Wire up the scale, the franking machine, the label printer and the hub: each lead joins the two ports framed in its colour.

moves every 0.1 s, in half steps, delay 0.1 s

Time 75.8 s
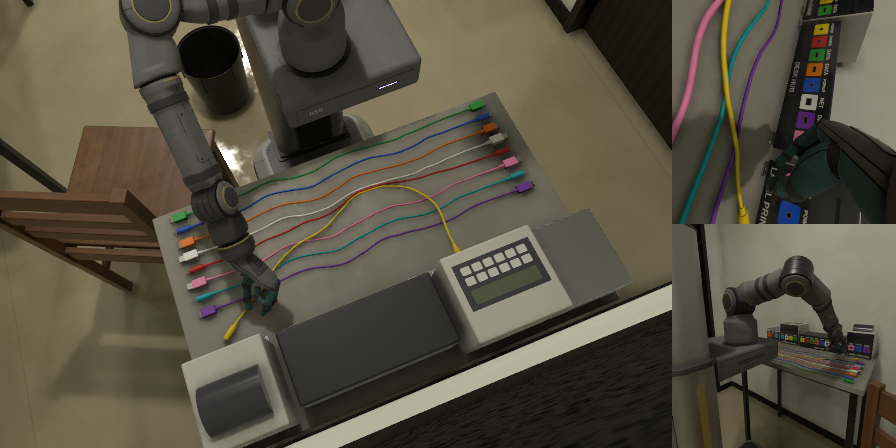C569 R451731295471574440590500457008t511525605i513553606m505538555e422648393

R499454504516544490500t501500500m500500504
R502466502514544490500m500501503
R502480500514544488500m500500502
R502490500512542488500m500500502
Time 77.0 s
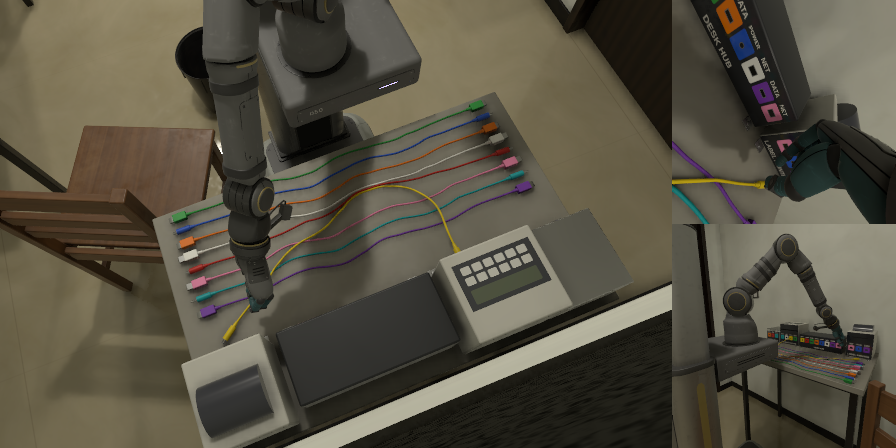C569 R451722297463592487532500405007t512526605i513554606m506537563e462619379

R502500500504542484500
R500500500503542482500
R500500500500542484500
R500500500498544484500
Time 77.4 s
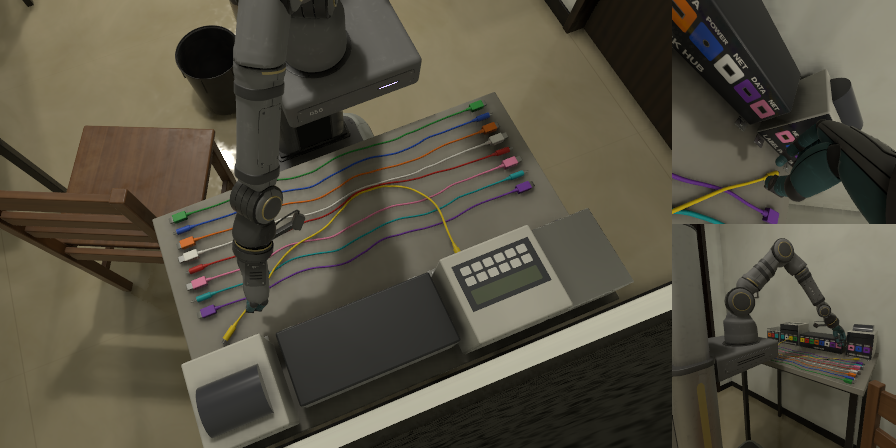C569 R451722297472596499502500400007t512526605i513554606m506537563e476620376

R500500500498544484500
R500500500496544483500
R498502502496544483500
R498500502494542483500
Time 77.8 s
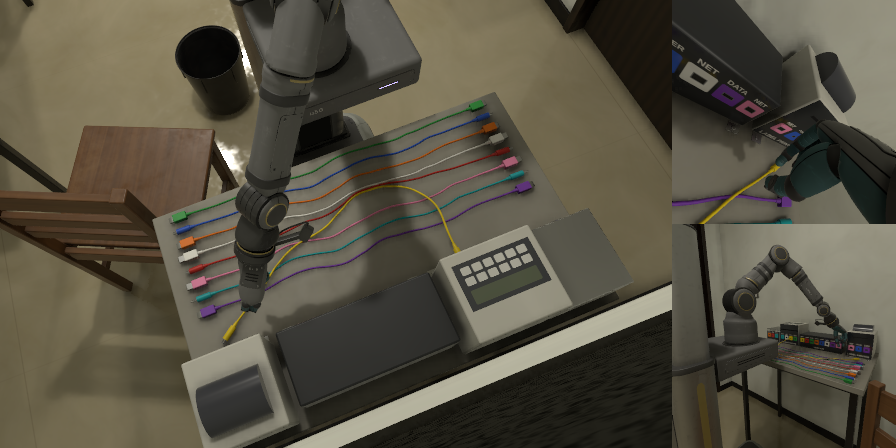C569 R452722297484599504476500403007t512526605i513554606m506537563e488623374

R498500502494542485500
R500500502492542485500
R500502502492544487500
R500500502490544486500
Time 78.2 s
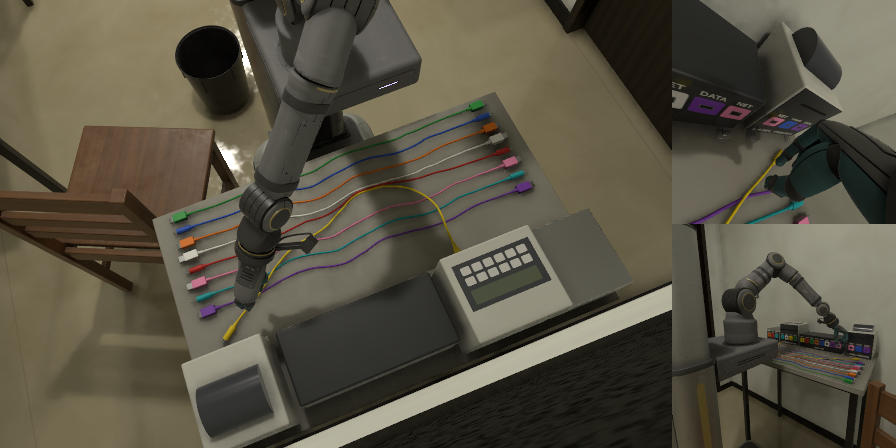C569 R452722298493600504454500411007t512526605i513554606m506537563e496626373

R500500502490544486500
R499500504488542486500
R501502504488542488500e552540501
R501502504488542488500
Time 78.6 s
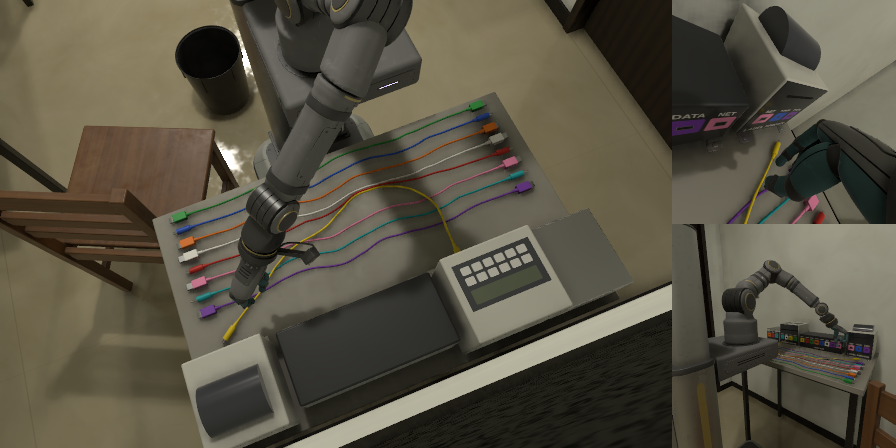C569 R452722298502600498432500427007t512526605i513554606m506537563e505631373

R501502504487544490500
R499502504485544490500
R499502504485544492500
R501502504483544493500
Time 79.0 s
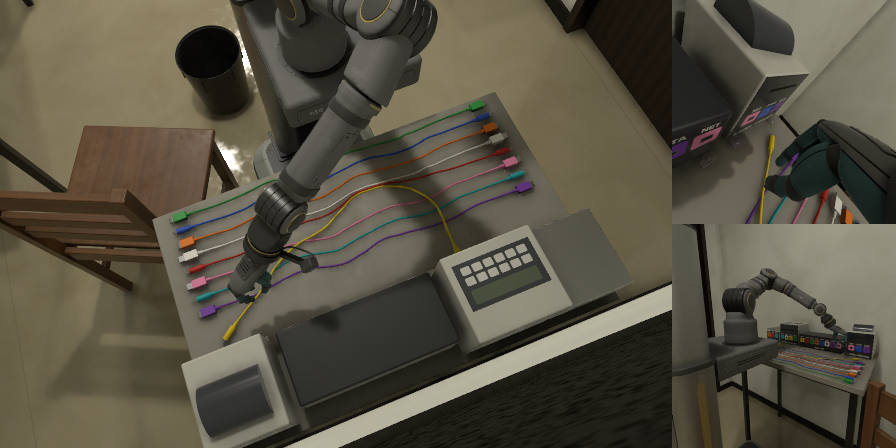C569 R453723299508599488415500447007t512526605i513554606m506537563e514639373

R501502504482544495500
R501504504482542495500
R501506504482542495500
R503508505482542495500
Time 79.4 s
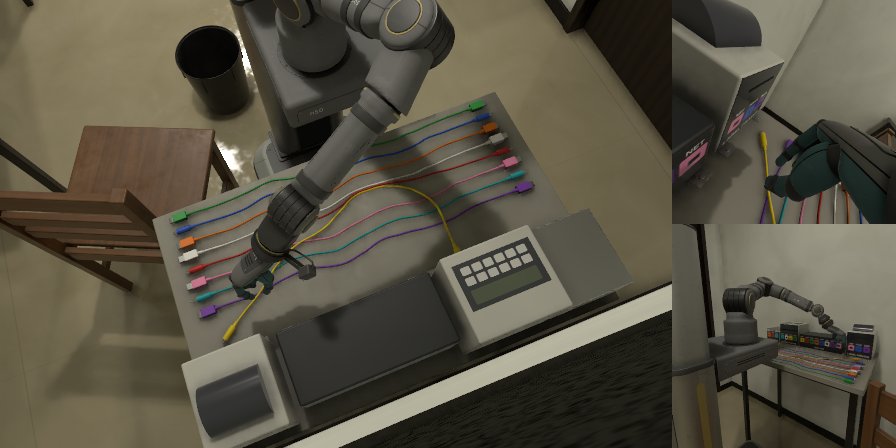C569 R453723299506597475403499474007t512526605i513554606m506537563e523650376

R503510505482544497500
R503510505484542498500
R501506504488530500500
R500504502
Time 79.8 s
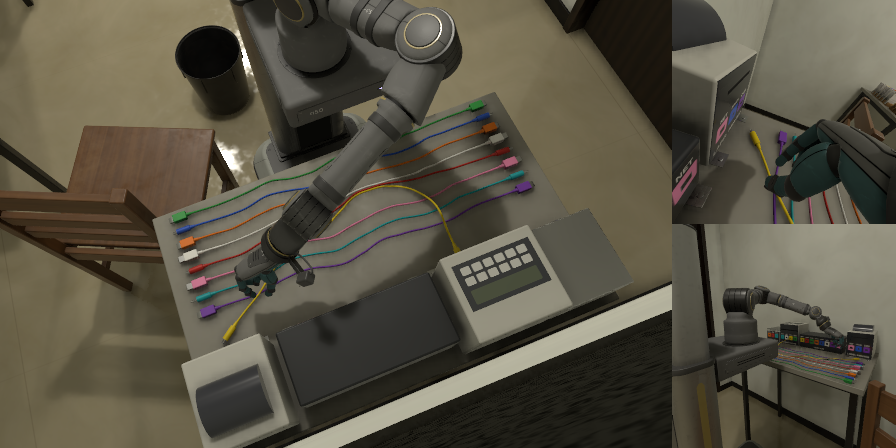C569 R454725300500593464400500500007t512526605i513554606m506537563e527660378

R498500500
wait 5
R498500500
hold
hold
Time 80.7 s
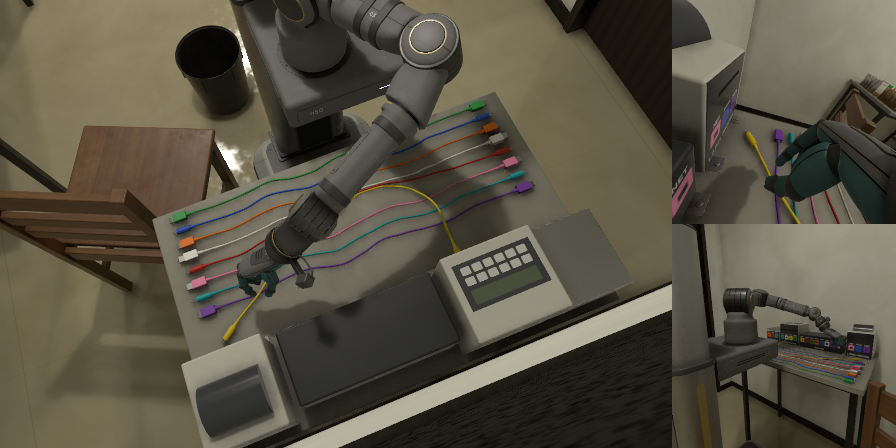C569 R453725300498593462400499504007t512526605i513554606m506537563e528661378

R500504500494514499500
R502510502488530500500
R503514505484540502500
R503514505483542504500
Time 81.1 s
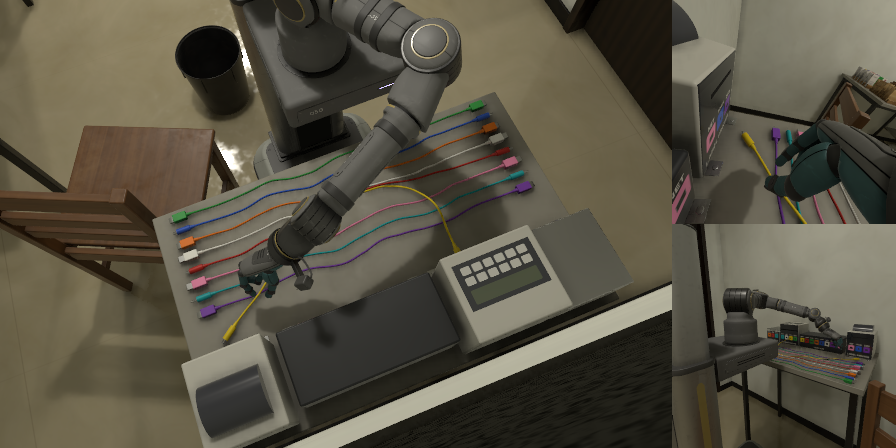C569 R454727300492590458402500518007t512526605i513554606m506537563e529667379

R503512505485540504500
R504512503487536504500
R502508502489530505500e497544504
R502506502491522505500
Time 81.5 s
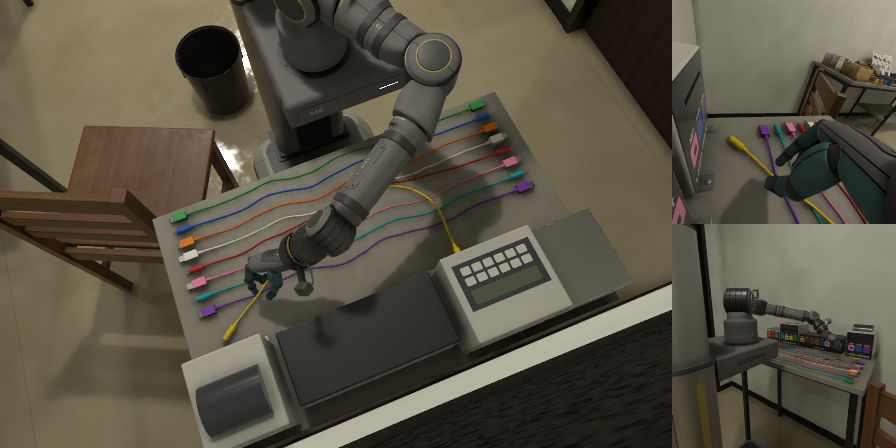C569 R454728301481587454407500537007t512526605i513554606m506537563e529674380

R502504500493514503500
R500502500
hold
hold
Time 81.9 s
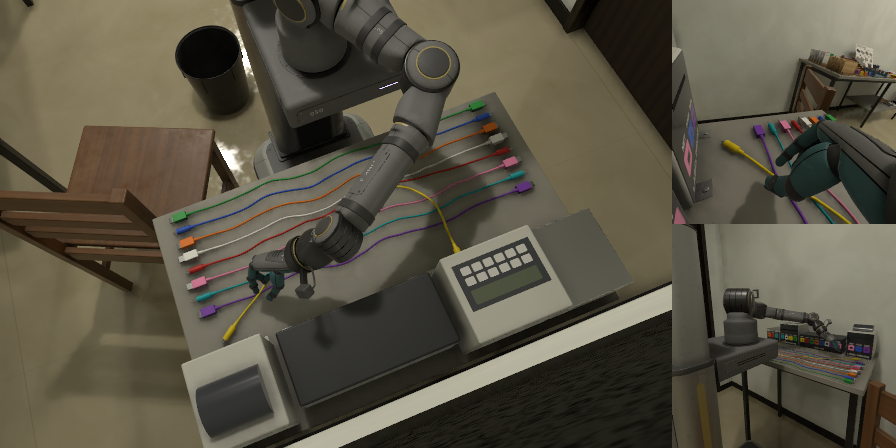C569 R454729301476584452411500545007t512526605i513554606m506537563e529678380

hold
R487502492496500501500
R472504484491498505500
R455506475485498508500
R445508472480498509500
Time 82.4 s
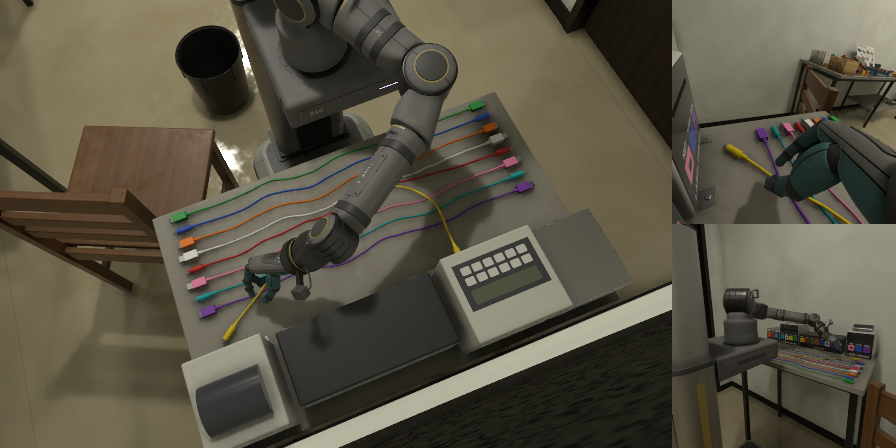C569 R450729298474582448410500544007t512526605i513554606m506537563e527680379

R449508473481500507500
R459506478485500506500
R476504486
hold
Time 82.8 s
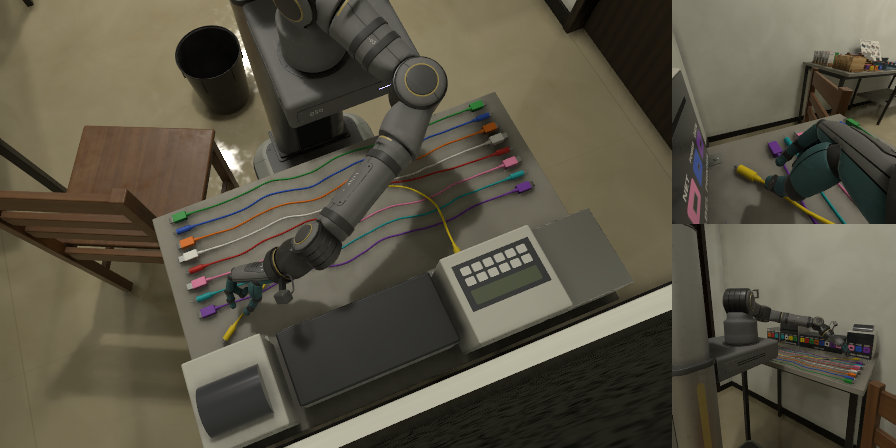C569 R442731294471575441410500544007t512526605i513554606m506537563e524683376

hold
hold
R494506489500496502500
R487514478498494502500
R481524465498492502500
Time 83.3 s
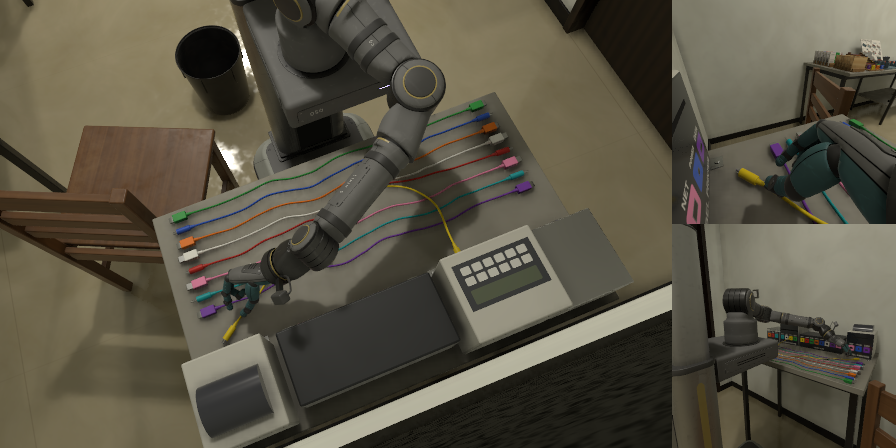C569 R442731293471575440410500544007t512526605i513554606m506537563e523684375

R477530462498492500500e467504473
R482534469500492500500e471504478
R488532482e480508487
R497526493e489510494
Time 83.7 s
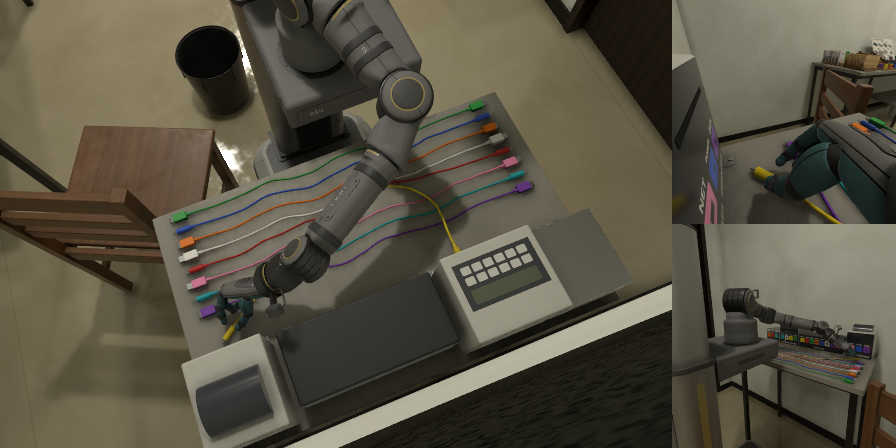C569 R438737287474574438408500539007t512526605i513554606m506537563e517686371

R498518498e494504497
Re498498498
hold
Ri500499500
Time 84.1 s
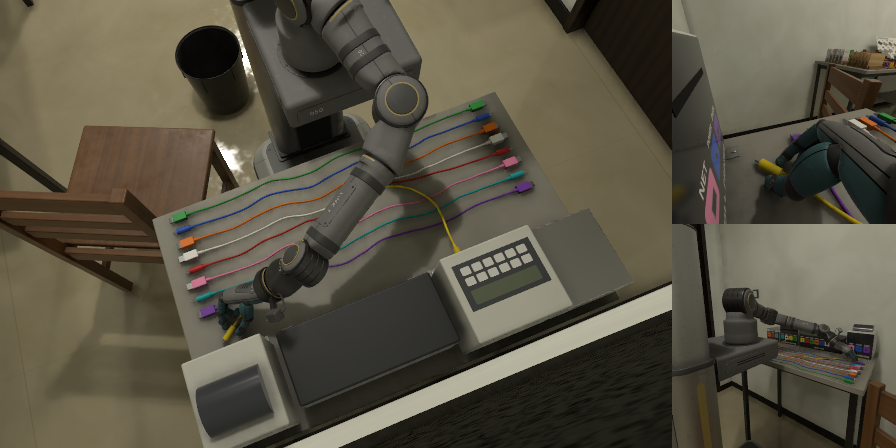C569 R438739286474574438408500538007t513526605i513554606m506537563e517686370

Rt499503500i500495500
Rt500505500i501493500
R500504500t500506500i501492500
Ri501493499
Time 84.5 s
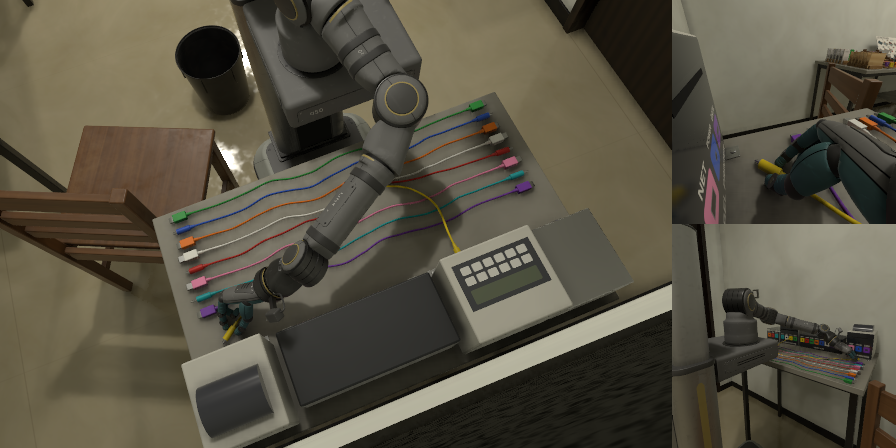C569 R438739286474574438408500538004t513527605i513551606m506537563e517686370

Rt500505498i501493497m500500499
Rt499509497i501489496m500500497
hold
Rt499510497m500500497
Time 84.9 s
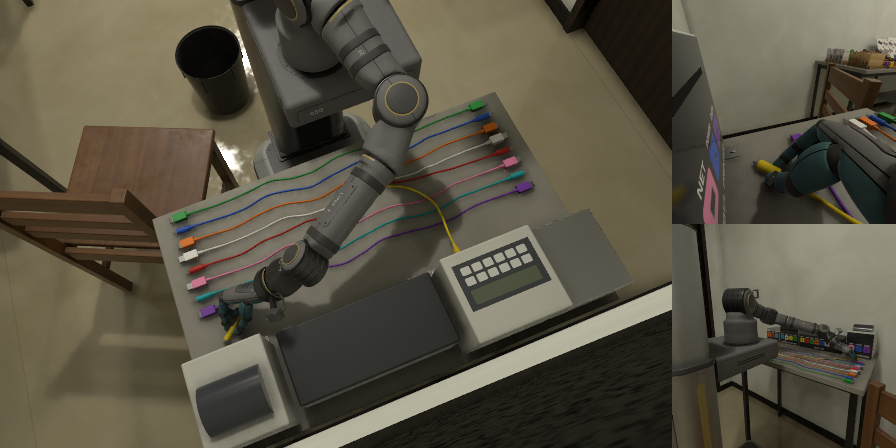C569 R438739286474574438408500538002t514528605i513548606m506537561e517686370

Rm500500497
hold
hold
R498494500500500500500m500500497
R498482500
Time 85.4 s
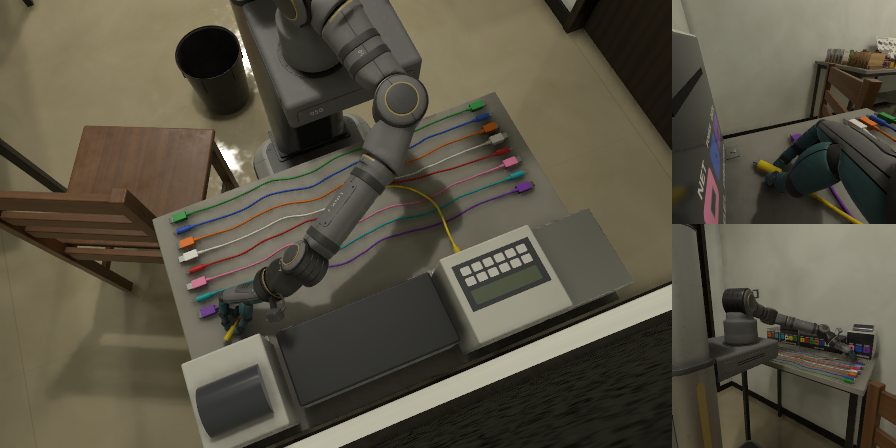C569 R438739286474574438408500538001t513529605i513548606m506537557e517686370

R498460502
R495446507500506500500t501507498i502492497m500500498
R485448522500518500500t501505498i501494498m500500499
R475460537500532500500m500500501
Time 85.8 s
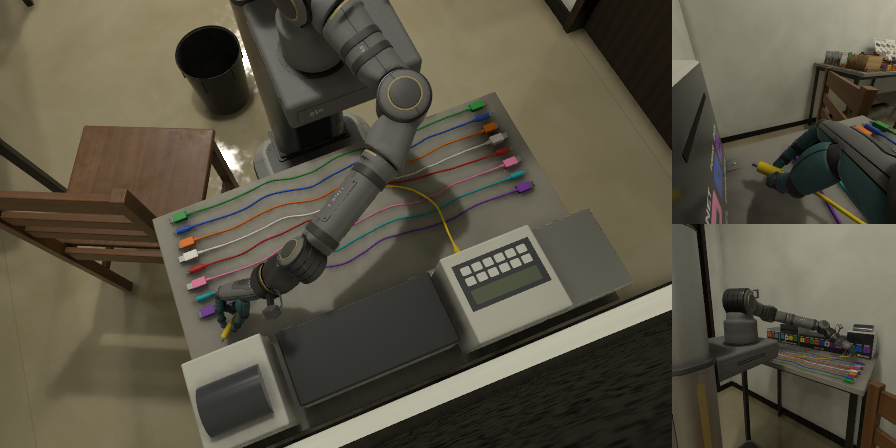C569 R437733287473574438408500540001t512528605i514548606m506537554e518683370

R467476548500542500500t501506498m500500502
R464488551500546500500m500500502
R462496553500546500500
R460496553500546500500
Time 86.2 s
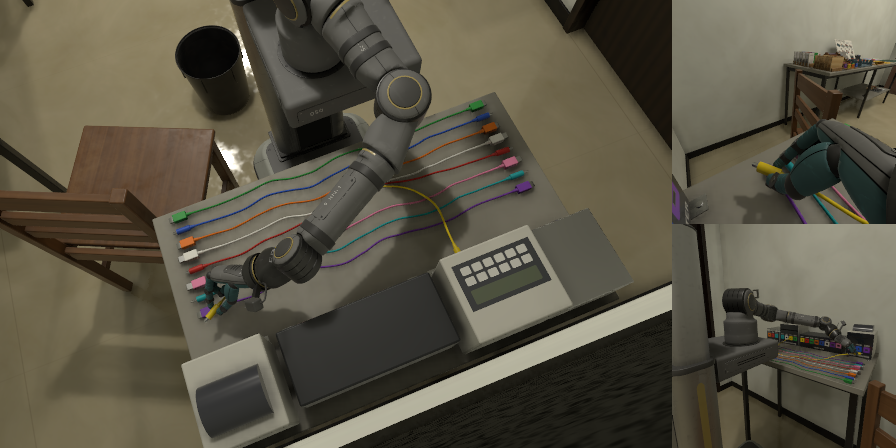C569 R431728297457574448423500564002t512528604i513548606m506537556e517682369

R462498553500546500500
R462500551500544500500
R467510546502540500500
R473522536502536500500t502507499m500500501
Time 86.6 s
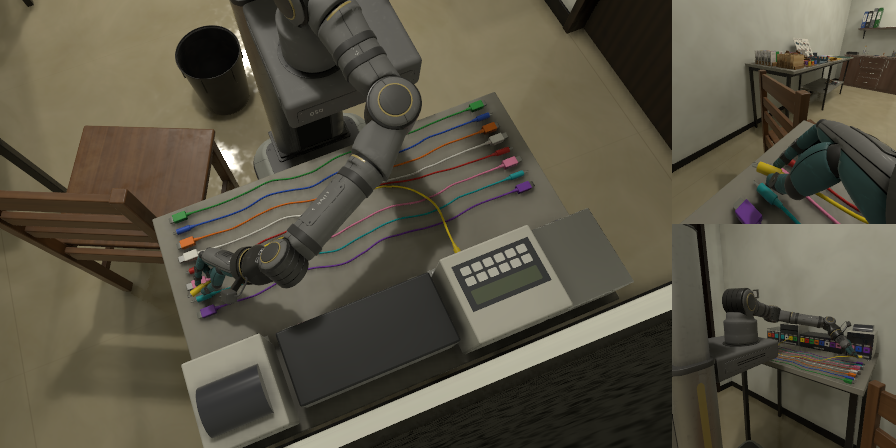C569 R424728306446574460441500580002t512528604i513548606m506537556e513683367

R483530522500526500500
R490532511500516500500
R497522504
hold
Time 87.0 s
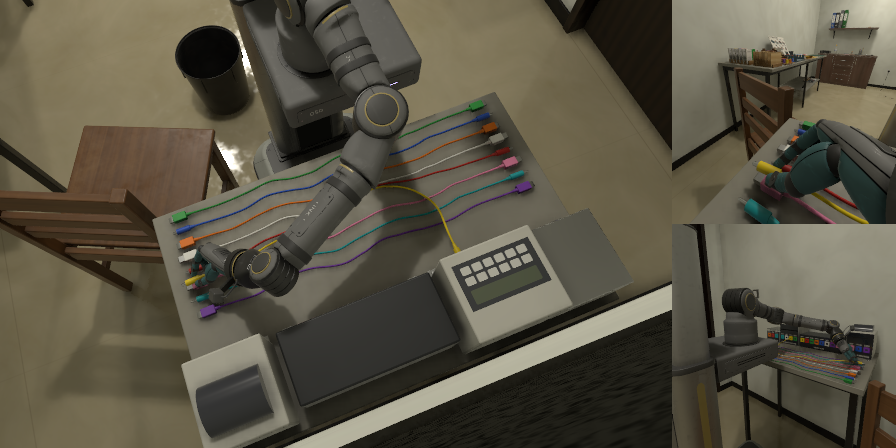C569 R421734310440574469454500589002t513528605i513548606m506537557e508686364

hold
hold
R504502499
R508506497
R510512497
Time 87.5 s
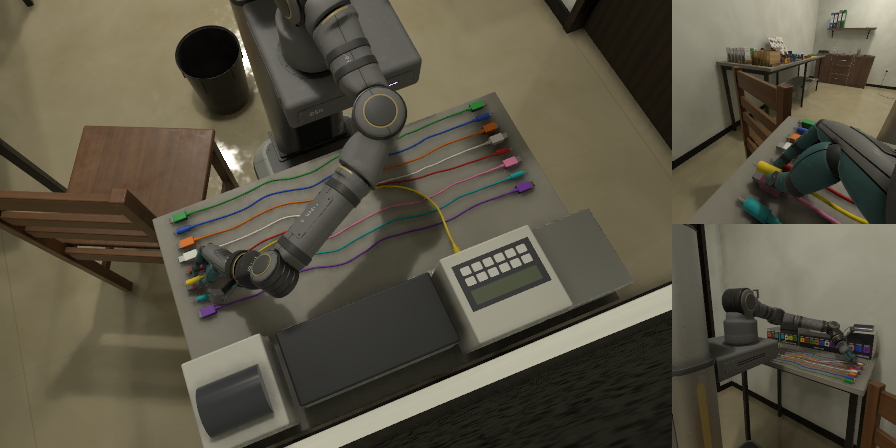C569 R422735310440574469454500589002t513528605i513548606m506537557e508686365

R506514499500502500500
R502514500
R498512500e493496495
Re495494495
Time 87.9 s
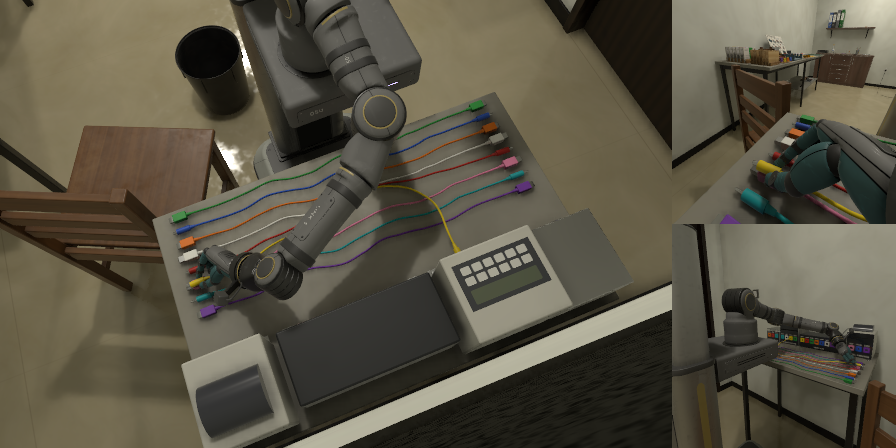C569 R423736310440574469454500589002t514528605i513548606m506537557e507686365

hold
hold
hold
R498510500t500508497i501493498m500500499
hold
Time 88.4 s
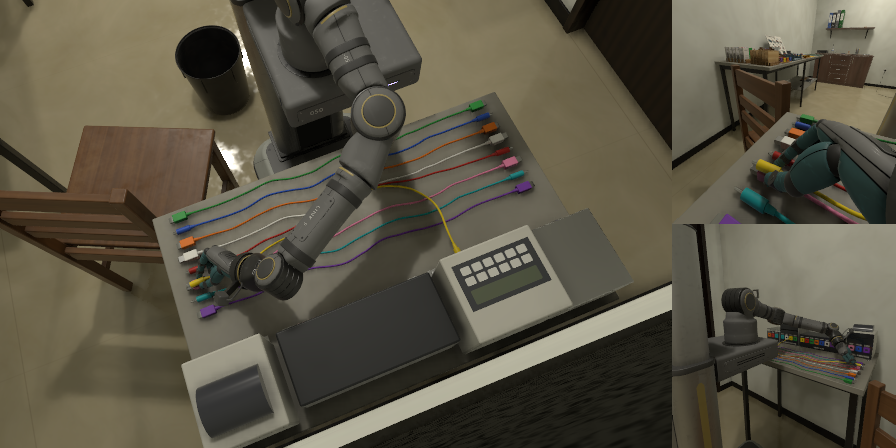C569 R423736310440574469454500589002t514528605i514548606m506537557e507686364

hold
R498510498t499508498
hold
hold
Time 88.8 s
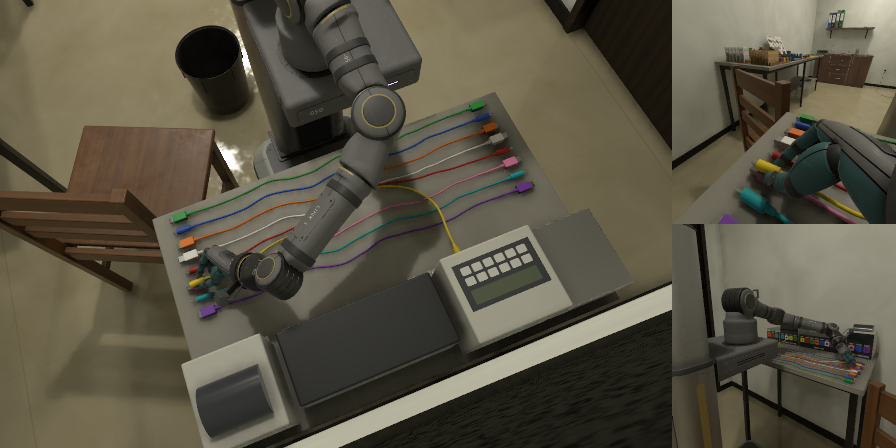C569 R423737310439573469454499589002t515528605i514547606m506537556e507686364

R502496500500496500500t500511497i501492498
R506480501500490500500t500516494i502487495m500500499
R512460500500484500500t501521492i503481492m500500498
R520444501500476500500t501518494i503482493m500500498
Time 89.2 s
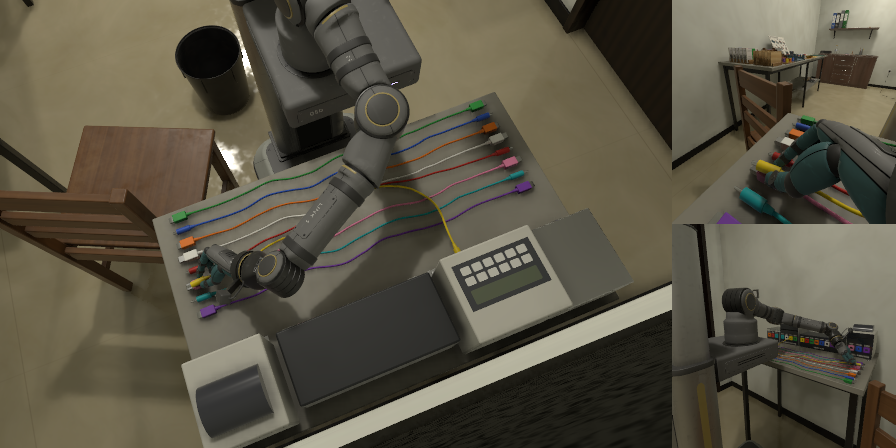C569 R424734309441573466450500587001t514529604i514548606m506537555e511684366

R536438503500468500500t501511496i502488495m500500498
R553438508500462500500t500509497i502490496m500501498
R573452511502458500500
R587468514502456500500
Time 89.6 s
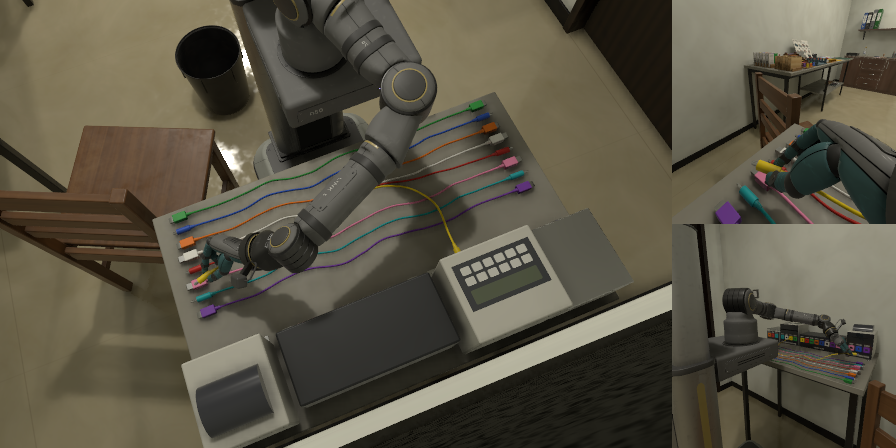C569 R433723310450574454432500574002t513529605i514548606m506538553e523677374

R597486516502456500500t501510497
R603496517500456498500t501512496i501488496
R607502517502456498500t502514495i502486495
R607502517502456498500t502516494i503484494e549478594
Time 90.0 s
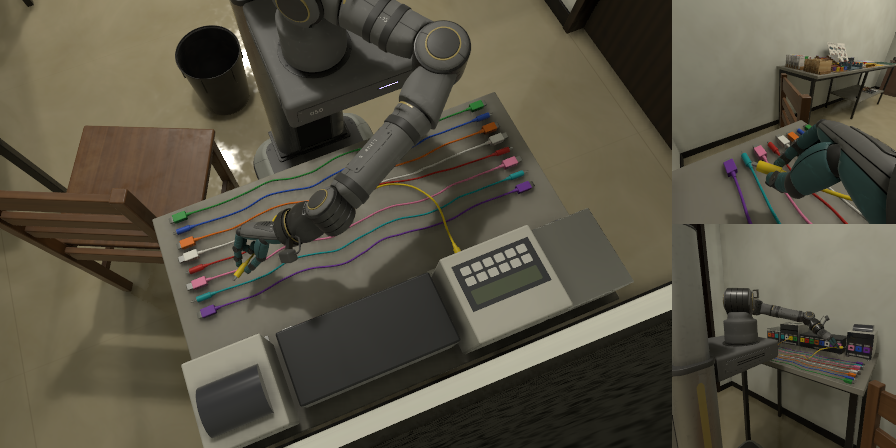C569 R449722312463574444417500555001t513529604i513548606m506538553e533673385

R607504517502456500500t502517494i503482493
R607504515500456500500t502519493i503480492
R607502515502456500500t503519493i502479491
R607502515502458498500
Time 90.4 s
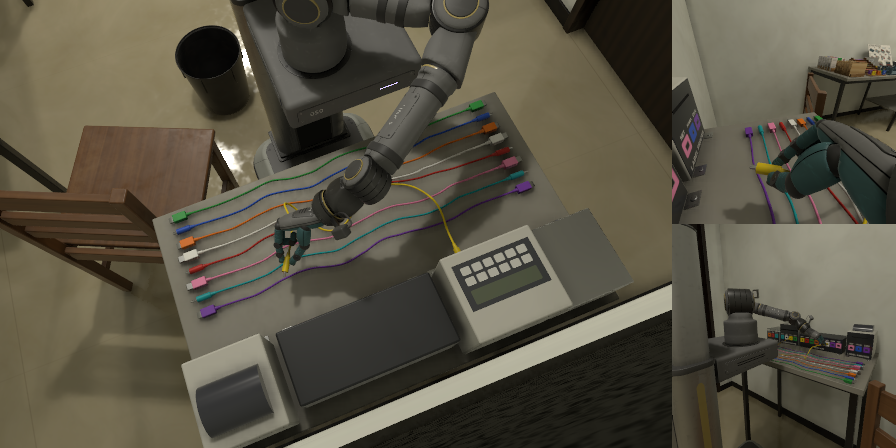C569 R471722315481575436404499527001t512530604i515548606m506538553e542668406

R607502515502458498500
R607504515502456498500t505517494i502482493
R607504513502456500500t504515495i501484494
R607504511502456500500t504509497i501490496
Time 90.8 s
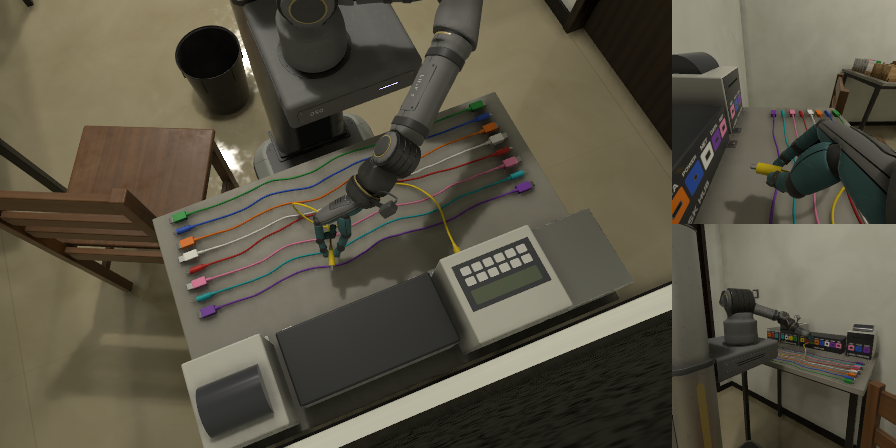C569 R491723318499575434400499501001t513530604i513548606m506538553e544663420

R608510505502456500500
R607516497500456498500t502510497
R597520488500462498500
R581522483500468498500
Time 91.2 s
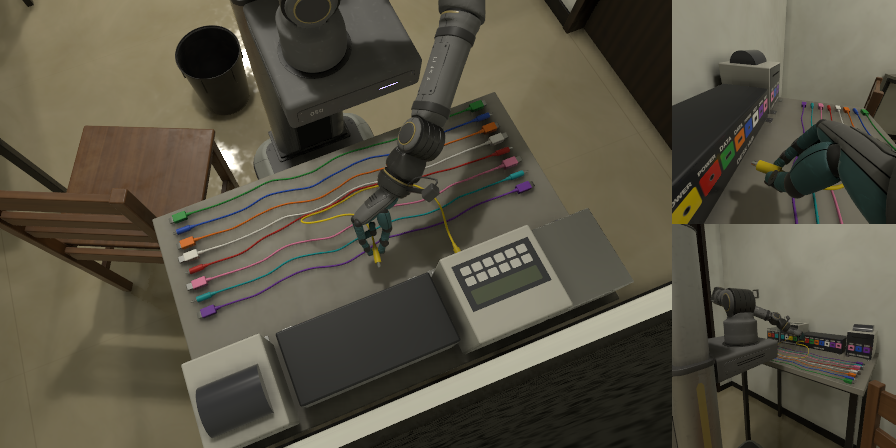C569 R510725319516576437403499475002t514529605i513548606m506538553e543660427

R559518482502476500500
R538514485502484500500
R520508491
hold
